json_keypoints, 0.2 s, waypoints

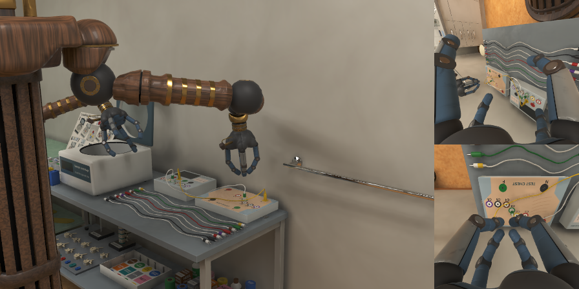R 774 -224 184, 13 0 -99, 71 70 9, 22, tips 0 -21 179, 21 0 179, 0 21 179, -21 0 178. L 521 229 278, -1 -71 -71, -70 51 -50, 117, tips 0 72 185, 125 0 172, 0 -65 184, -125 0 172. Base. Camera -650 -1413 755, 71 66 -24, 68 -73 -1
{"right": {"points": [757.9, -223.4, 303.4, 759.1, -238.5, 182.5, 788.8, -209.1, 186.4], "thumb": [0.0, -20.7, 178.8], "index": [20.9, -0.3, 179.0], "middle": [-0.2, 20.9, 178.7], "ring": [-20.9, -0.1, 178.5]}, "left": {"points": [522.1, 313.7, 363.1, 473.3, 263.8, 243.8, 569.6, 194.1, 312.6], "thumb": [0.0, 72.0, 184.8], "index": [125.1, 0.0, 172.1], "middle": [0.0, -64.9, 183.7], "ring": [-125.2, 0.0, 171.9]}, "base": [0.0, 0.0, 0.000]}

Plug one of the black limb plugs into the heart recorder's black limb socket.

{"right": {"points": [757.9, -223.4, 303.2, 759.2, -238.4, 182.4, 788.7, -209.1, 186.3], "thumb": [0.0, -20.5, 178.6], "index": [20.8, -0.4, 179.0], "middle": [0.0, 21.0, 178.6], "ring": [-20.7, -0.2, 178.5]}, "left": {"points": [522.0, 313.7, 363.2, 445.8, 283.5, 224.3, 596.8, 174.2, 332.2], "thumb": [0.0, 110.2, 178.9], "index": [110.2, 0.0, 178.6], "middle": [0.0, -109.3, 179.1], "ring": [-110.0, 0.0, 178.4]}, "base": [-0.1, 0.0, 0.000]}
